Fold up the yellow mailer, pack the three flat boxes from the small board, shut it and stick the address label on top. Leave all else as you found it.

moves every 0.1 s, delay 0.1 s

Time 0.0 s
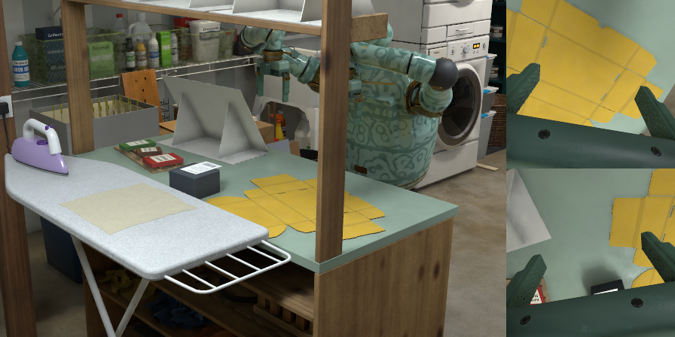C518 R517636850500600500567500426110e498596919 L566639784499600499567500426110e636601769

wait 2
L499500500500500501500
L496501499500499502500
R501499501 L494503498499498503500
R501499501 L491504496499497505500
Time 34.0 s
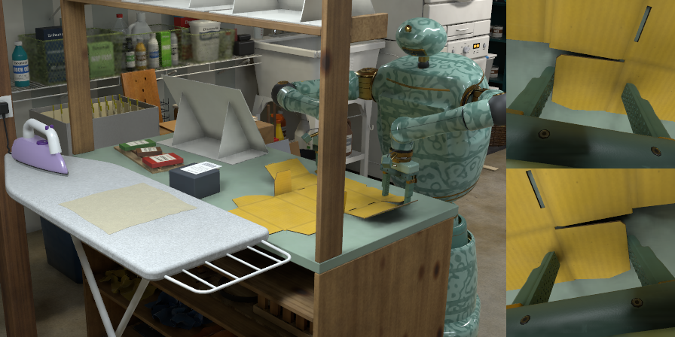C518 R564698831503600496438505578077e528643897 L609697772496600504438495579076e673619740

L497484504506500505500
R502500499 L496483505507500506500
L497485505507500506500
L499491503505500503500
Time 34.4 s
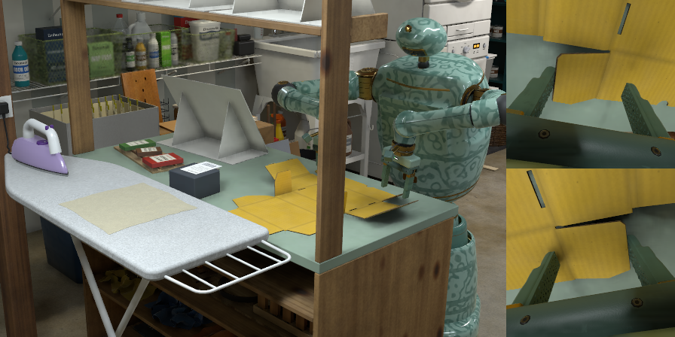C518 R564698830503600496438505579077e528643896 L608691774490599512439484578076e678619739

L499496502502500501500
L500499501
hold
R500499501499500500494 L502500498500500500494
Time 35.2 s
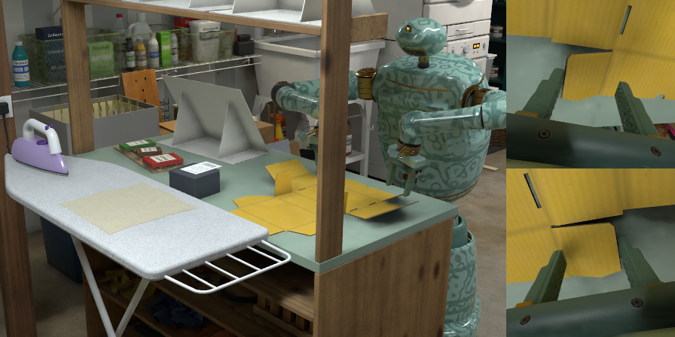C518 R562696832510599487439517577060e527645906 L610690770487598516440479577060e685621739

R497501502499500499500 L504517496501500500500
R502500498498500499486 L499505502502500502486
R504493497495500496500 L497493505504500504500
R506485494493500494495 L495485507507500506494
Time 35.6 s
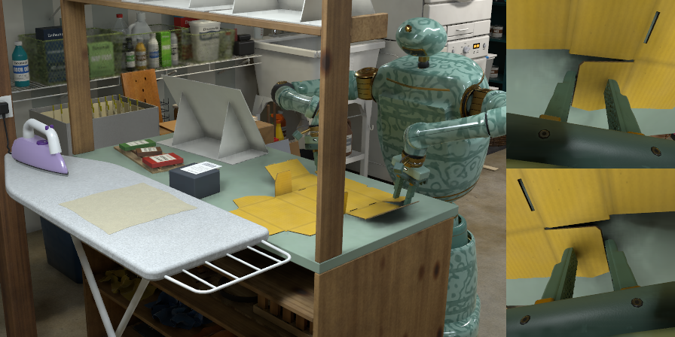C518 R560696833513598483440522577033e528646911 L612697768486597518440477577034e687624738

R510480487495500496500 L490480513
R515479480 L485478520
R518479476499500500500e498490469 L482478524
R520482474 L481482526
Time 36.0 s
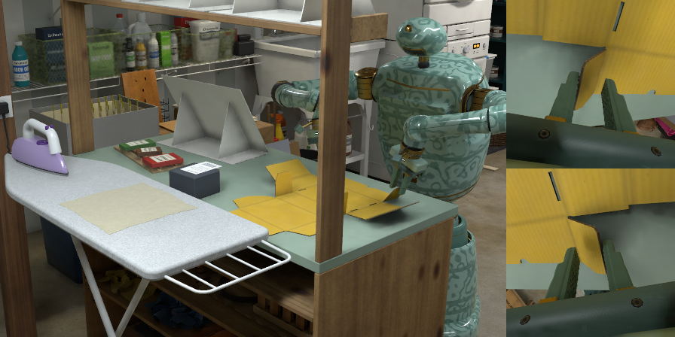C518 R564688828519595477441530575028e528645909 L608688773481595524442469575028e687622738

R521492474499500499500 L480491527502500501500
R521503474498500498500 L480502527503500502500
R519513477497500498500 L482513524503500503500
R516519481496500498500 L485519520503500503500
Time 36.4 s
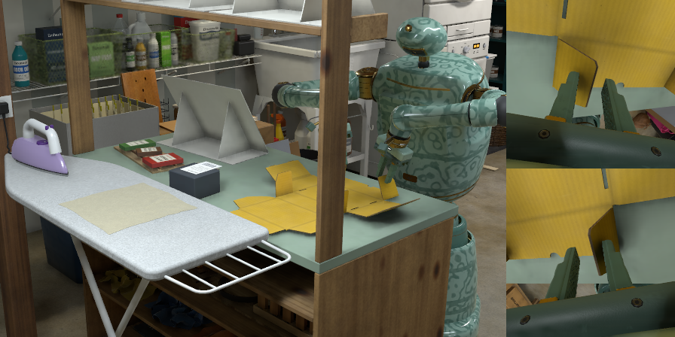C518 R573685817520595475441532575028e528644894 L599685784480595526442468574028e675621740

R510519487495500497500 L490519513504500503500
R506517493496500497500 L495516508504500503500
R503512497 L498511504
R502506499 L499506501
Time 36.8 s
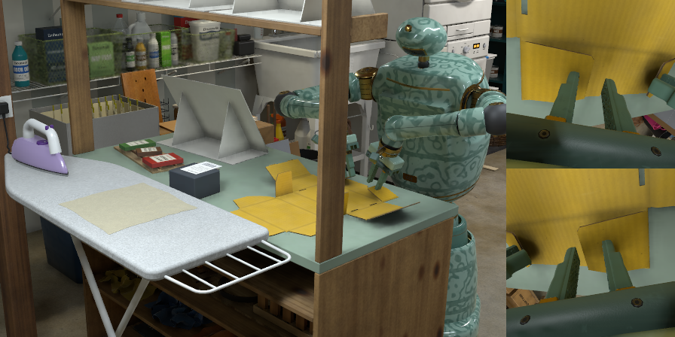C518 R578693810524592470443538573028e530651890 L594693791476592531443461573028e669627740

R500502501 L500503500
R500501501
hold
hold
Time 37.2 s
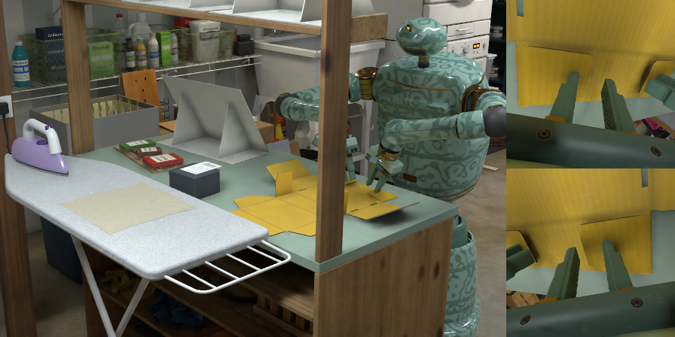C518 R578695810524592470443538573028e530652890 L594695791476592531443461572028e669628740

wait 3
R500500500
hold
hold
R495482503502500502506 L504486494493497503507
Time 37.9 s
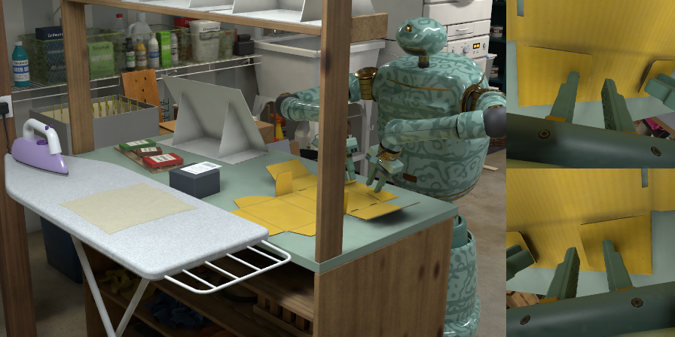C518 R578695810524592470443538573028e531652890 L594695791476592531443461572028e669628740

R490465507505498505508 L509474487485495505500e513470501
R491467509503490510500 L514474482479494506500
R491478509500482512500 L517484479474494506500
R491484510500478513500 L521500475472495506500
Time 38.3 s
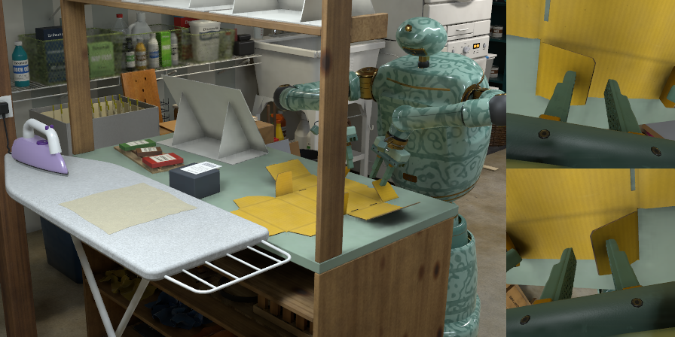C518 R575684813518595475435531570036e529643889 L597686786468594511441471575035e673618740

R490484510499477514504 L521512474473497505494
R491484509499477513500 L513518482479498504500
R492485508499478513500 L503519493487499502496
R497491503499482511500 L499513499493500500500
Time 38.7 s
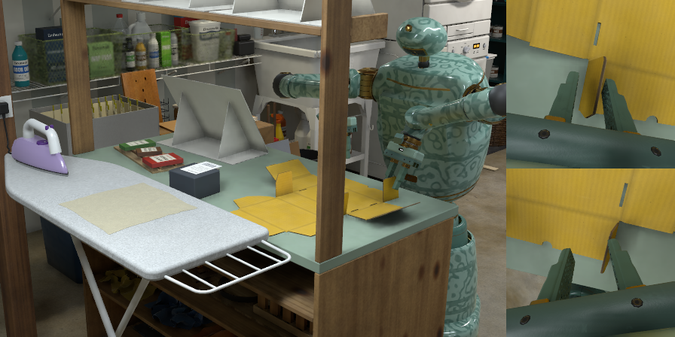C518 R571677817506597477411516542040e529632890 L605690776460588474438495578029e673613742

R503497497499486508500 L500505500497500500476
R509499492499486508500
R512500490499484510503 L501501500
R515500487499482511500 L500501500501500499500
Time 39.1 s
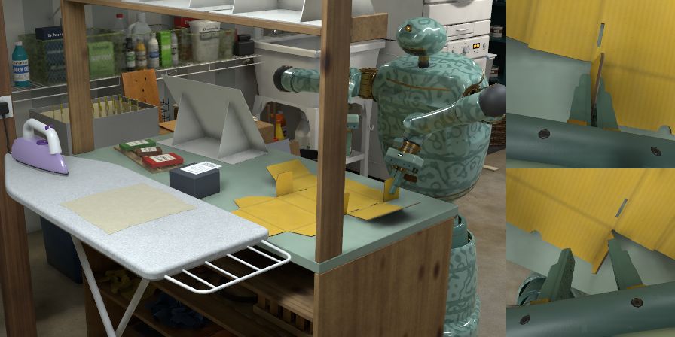C518 R572675816498597476402502518040e530627887 L604693775460586469438500578003e668614742

R517500486499481511500 L500500500502500497500
R516500485499481511500 L499499499505500493500e500495502
R516500485499481511500 L498498498509500488500
R517499484498481511500 L497497496514500482500
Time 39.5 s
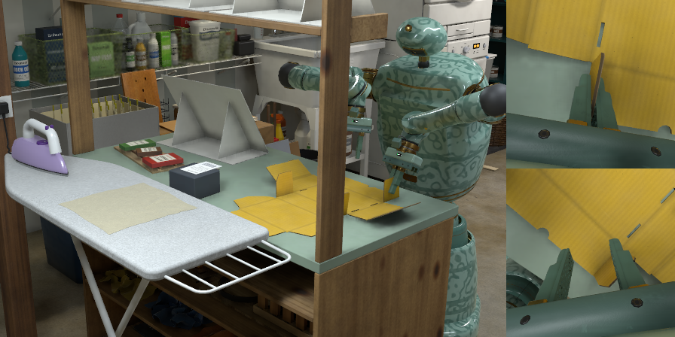C518 R579676810488596473402485490043e534621876 L604693775465589472438500579002e668613743

R517499484498481511503 L495496495518500478500
R517499484499481511500 L494497495520499476500
R517499484499481511500 L493497495520499474500
R517500485499481511500 L493498495520500474500
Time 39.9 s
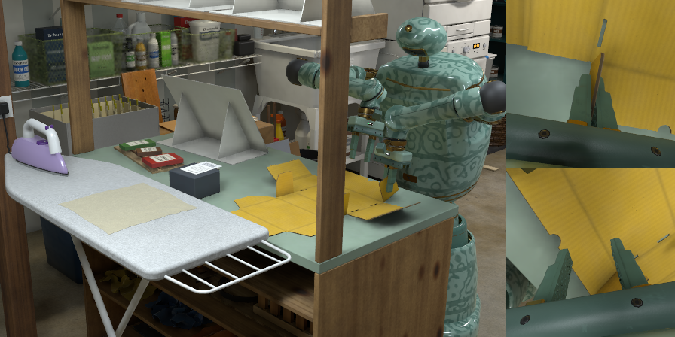C518 R586676803481592466413468462046e540616866 L602691773494600496438500579002e666612744

R515502485498483510500 L492500495520500475500
R506511488499489506500 L493501495520500475500
R494522491 L493501495518500477500
R490526493 L495501498511500486500
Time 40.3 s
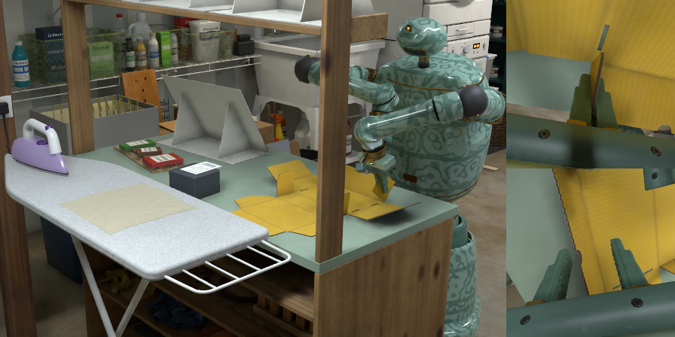C518 R592678796476589460430456444046e546614859 L599690770532591526438500579002e649617749

R491523494499500499492 L498501500504500495500
R494517496499500500500 L501500501501500499500
R496512497500500500492
R498506498
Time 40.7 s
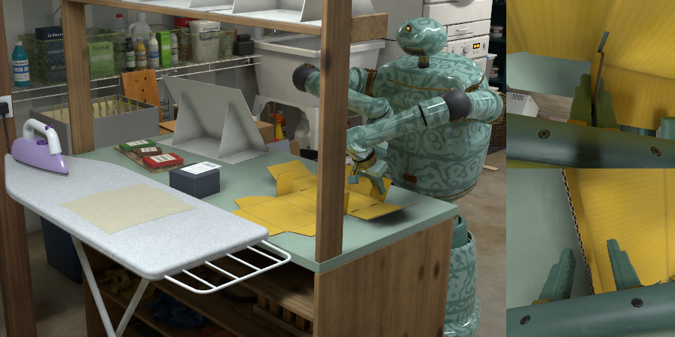C518 R588688793477588459430456444038e545621858 L597690770543584534438500578002e642620753

R499502500500500500470
hold
R500500500
hold
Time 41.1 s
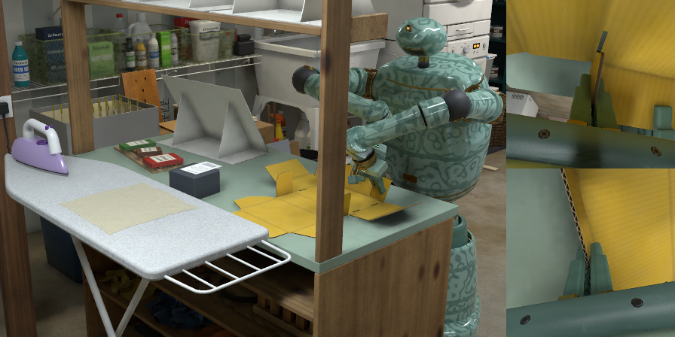C518 R587690793477588459430456443003e544622858 L597690770543583535438500578002e642620753

L501501501500500500526
R499499499501501498500
R499500500504501496500 L500500500
R497500499508501491500
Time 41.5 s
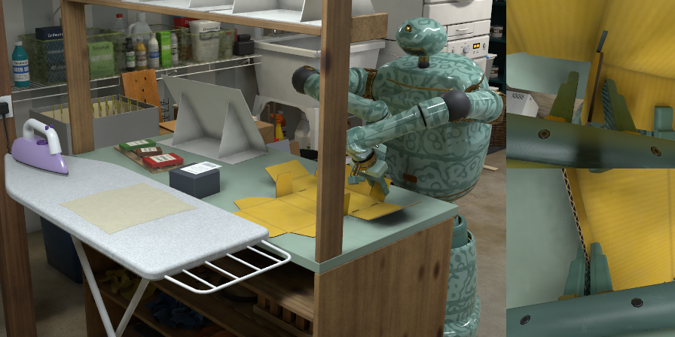C518 R587690792478589459430456444003e544622858 L598690770544583534438500578028e642620753

R495499497512501486500
R494499496514501483500
R494499496515501482500 L500498500
R495499497512501486500 L497493497
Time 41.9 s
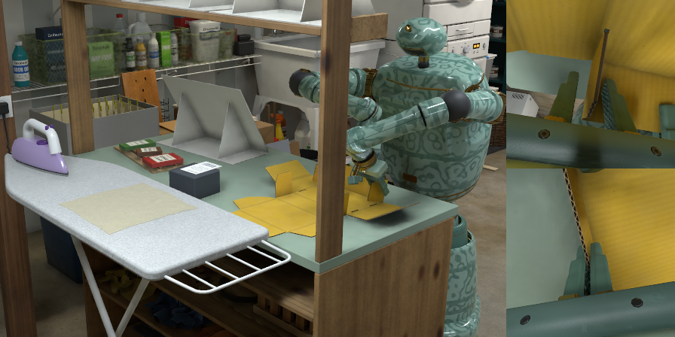C518 R585689791495596474424480439003e542626861 L597690770544583534438500578028e642620753

R497500498507501491500 L493487494500498500500
R499500499504501496500 L489478490496489501500
L483472486491479503510
R501499501500500500500 L477468482487470504500
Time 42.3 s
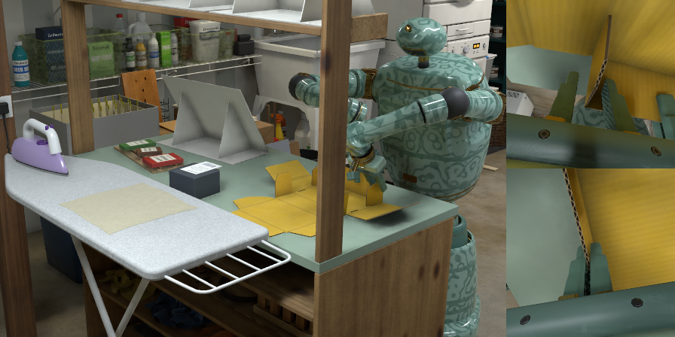C518 R584689790510599486422499438003e542628860 L594684767540584536432501574028e642617754

L472467479485463504513
L467473474484460504500
L463482471483460504514
R500500500 L460492470483460504500
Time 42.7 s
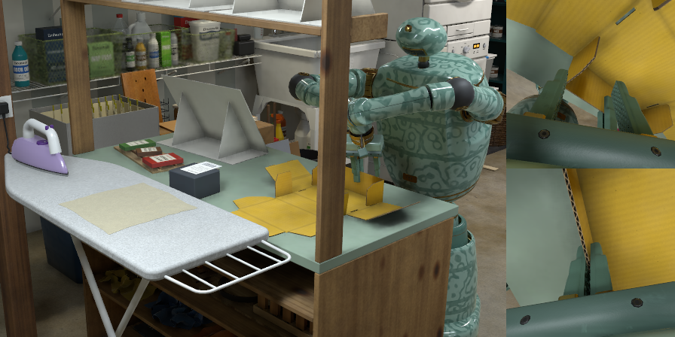C518 R584689790510599486422499438003e542628860 L582671757517594531404508528052e644611754

R500501500 L460502470483461505510
L468512474485464504500
L479519481486467504509
L488519487487472504500
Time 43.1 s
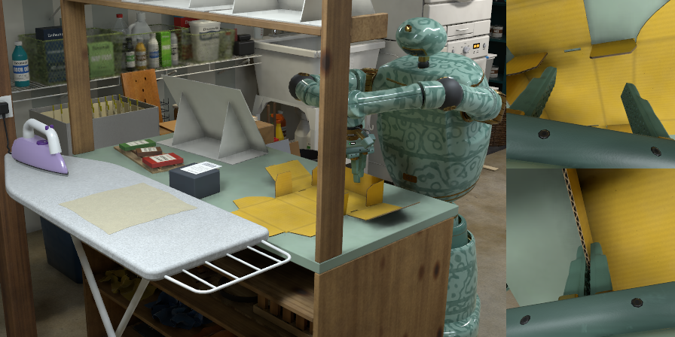C518 R584689790510599486422499438003e542628860 L566671745498599512405502468076e636613759

L494515493490477503500
L498508497494486502500
hold
L501500500
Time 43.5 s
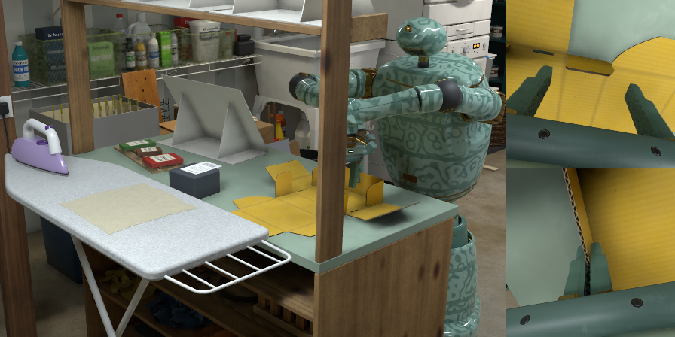C518 R584689790510599486422499438003e542628860 L562678741493600495422491438085e637614758

hold
L500502501
L500510500
L500519499500500499500
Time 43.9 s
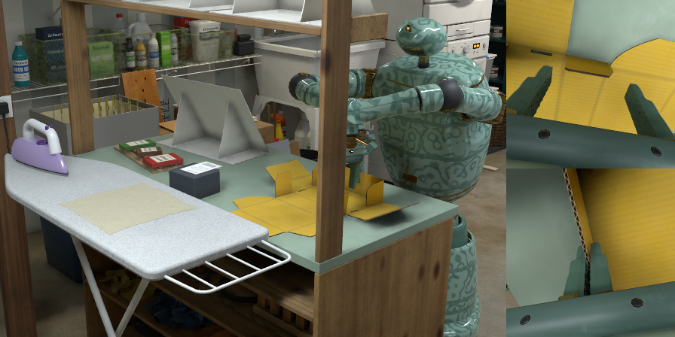C518 R584689790510599486422499438003e542628860 L562678741492600495422491438085e637614758

L500529498
L499535499
L500528499499499500500
L501516500
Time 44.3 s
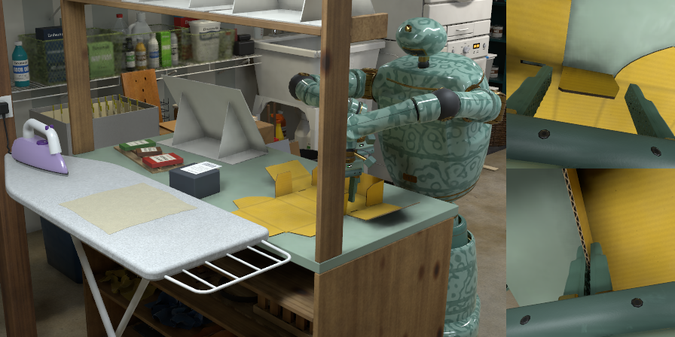C518 R584689790510599486422499438003e542628860 L562690740493600495422492438085e635621758

L503503503500500500500
L505495505
L507489506
L508485506
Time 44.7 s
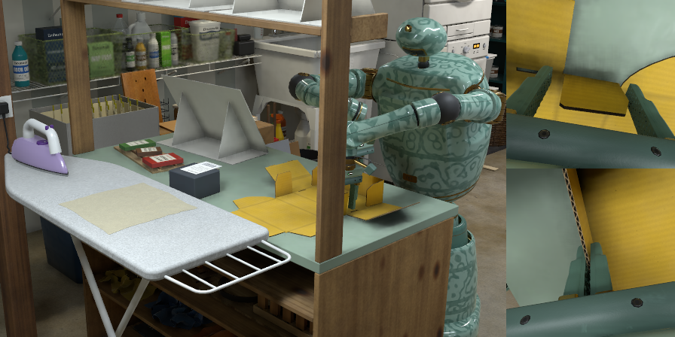C518 R584689790510599486422499438003e542628860 L563693741494600494422492438085e636622757

L510482508e508482497
L512482510501500498500
L515483512502500497500
L517485515503500497497
